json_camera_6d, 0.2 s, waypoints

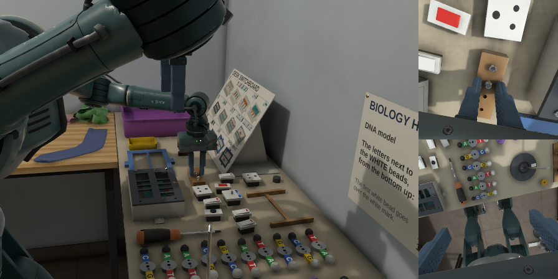R -65 -80 698, -4 93 35, 24 35 -91, 110. L -38 95 1220, -3 94 35, -97 5 -22, 20. Base. Camera 562, 4 -94 -35
{"right": {"position": [-0.065, -0.080, 0.698], "rotation": [0.971, -0.051, 0.234, 0.237, 0.351, -0.906], "gripper": 0.110}, "left": {"position": [-0.038, 0.095, 1.220], "rotation": [0.221, 0.346, -0.912, -0.975, 0.053, -0.216], "gripper": 0.020}, "base": [0.000, 0.000, 0.000]}

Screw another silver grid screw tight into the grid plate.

{"right": {"position": [-0.065, -0.080, 0.698], "rotation": [0.971, -0.051, 0.234, 0.237, 0.351, -0.906], "gripper": 0.110}, "left": {"position": [-0.038, 0.094, 1.220], "rotation": [0.221, 0.349, -0.911, -0.975, 0.047, -0.218], "gripper": 0.000}, "base": [0.000, 0.000, 0.000]}
